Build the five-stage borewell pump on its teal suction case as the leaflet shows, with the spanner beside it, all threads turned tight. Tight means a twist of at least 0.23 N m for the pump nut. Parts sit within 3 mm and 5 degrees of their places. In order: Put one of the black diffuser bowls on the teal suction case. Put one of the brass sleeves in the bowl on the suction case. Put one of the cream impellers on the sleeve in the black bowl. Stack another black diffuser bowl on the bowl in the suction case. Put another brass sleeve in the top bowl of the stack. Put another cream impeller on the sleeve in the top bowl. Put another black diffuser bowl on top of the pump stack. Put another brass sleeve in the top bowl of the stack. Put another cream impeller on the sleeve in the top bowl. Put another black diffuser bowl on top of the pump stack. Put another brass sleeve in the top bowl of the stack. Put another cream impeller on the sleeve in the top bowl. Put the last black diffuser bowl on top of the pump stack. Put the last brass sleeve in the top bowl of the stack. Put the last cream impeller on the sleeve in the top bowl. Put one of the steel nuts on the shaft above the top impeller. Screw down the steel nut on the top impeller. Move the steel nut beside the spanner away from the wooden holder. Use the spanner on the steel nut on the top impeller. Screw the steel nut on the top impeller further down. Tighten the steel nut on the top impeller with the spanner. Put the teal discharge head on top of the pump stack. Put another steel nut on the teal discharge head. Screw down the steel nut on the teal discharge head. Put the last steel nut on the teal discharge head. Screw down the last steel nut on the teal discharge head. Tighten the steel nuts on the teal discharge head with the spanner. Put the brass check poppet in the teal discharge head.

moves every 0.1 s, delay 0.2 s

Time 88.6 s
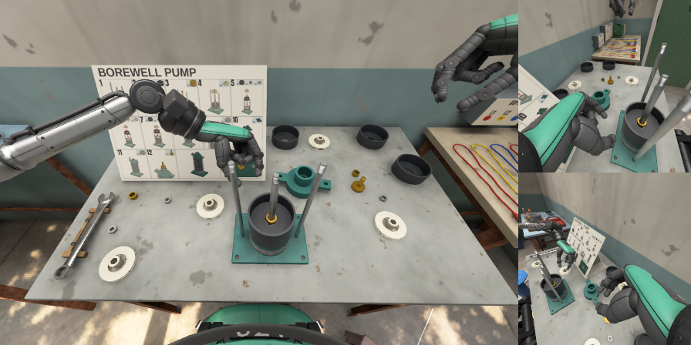C551 R575540318456584469442500582016t515531624i524562625m507562626r490540566l478540559e630536240 L493585316533585458422500437020t515478624i516428626m506457574r490460566l478461559e391554270 E500545

L457537498501481500500
L455534490499483499500
L461525489499486499500
L472517490499491499500
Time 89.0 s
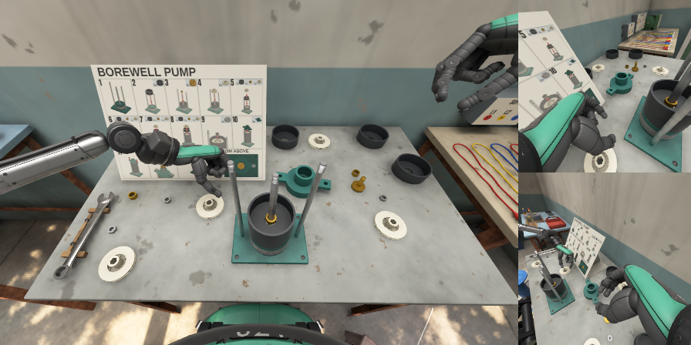C551 R575540318456584469442500582016t515531624i524562625m507562626r490540566l478540559e629536240 L479598318542585469439501421020t515478624i516428626m506457574r490460566l478461559e383552259 E500545

L483510494499495499500
L491506497499497499500
L495503498
hold
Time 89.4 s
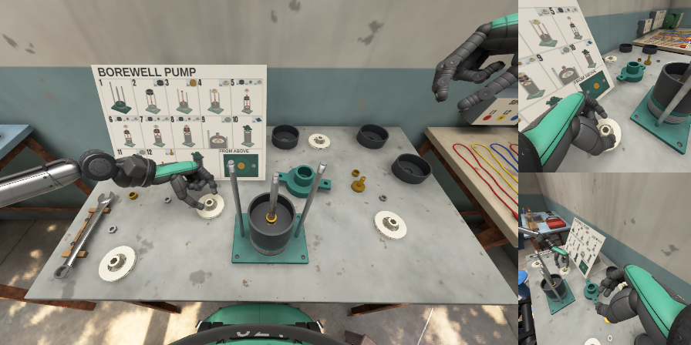C551 R575540318456584469442500582016t515531624i524562625m507562626r490540566l478540559e629536240 L469605315547584473449501414020t515478624i516428626m506457574r490460566l478461559e378547247 E500545

L498500499
hold
L500500500
hold
